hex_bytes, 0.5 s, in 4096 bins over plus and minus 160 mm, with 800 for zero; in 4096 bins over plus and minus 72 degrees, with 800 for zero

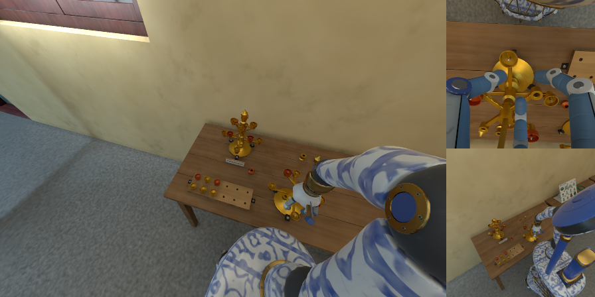R 287 623 220, 2 100 0, -71 1 71, 43, tips 0 -30 146, 25 15 146, -26 15 146. Base. Camera 828, 0 77 63, 100 0 0

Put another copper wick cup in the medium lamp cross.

B9ED579157F78056EDB08800800800800800800800800800800800800
